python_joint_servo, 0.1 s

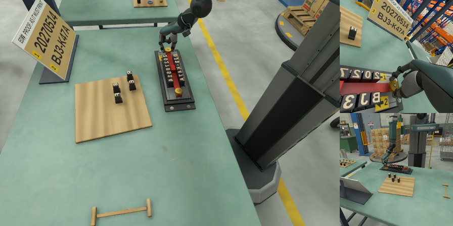R joints 58 75 100 -31 0, 352 -433 49, 0 0 -100, 54 -84 0, 4, tips 1 34 125, 29 61 125, 6 45 70. Torso joints 930. Base. Camera 717 200 555, -32 -51 -80, -88 48 4
arm.servo_j([1.006, 1.305, 1.738, -0.546, -0.001])
arm.gripper.move(0.004)
arm.move_thumb(0.001, 0.034, 0.125)
arm.move_index(0.029, 0.061, 0.125)
arm.move_middle(0.006, 0.045, 0.070)
torso.move(0.930)
base.move(0.000, 0.000, 0.000)

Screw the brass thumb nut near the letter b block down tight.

arm.servo_j([1.008, 1.305, 1.738, -0.545, -0.002])
arm.gripper.move(0.000)
arm.move_thumb(0.014, 0.041, 0.123)
arm.move_index(0.022, 0.054, 0.122)
arm.move_middle(0.006, 0.045, 0.069)
